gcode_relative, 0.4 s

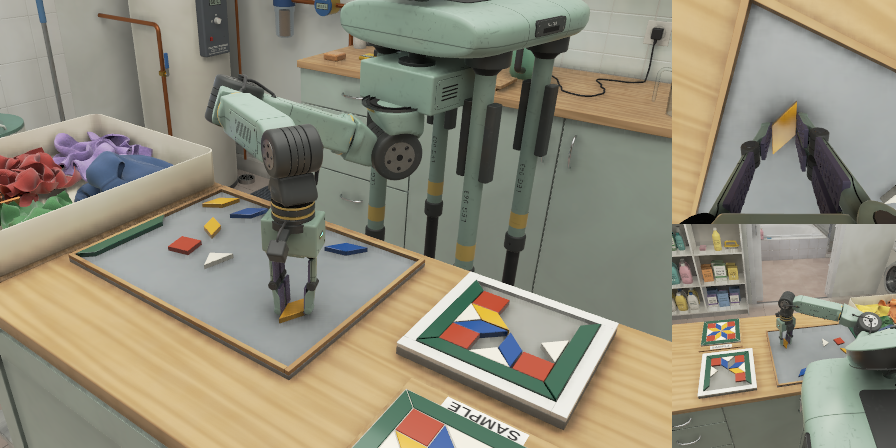R 677 208 32, 0 0 -100, 52 -85 0, 30. Base. Camera 1187 822 576, -62 -64 -46, -72 69 1

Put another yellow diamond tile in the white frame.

G91 G1 X-5.7 Y9.7 Z20.7 A0.0 B0.0 C-1.0 S26.2
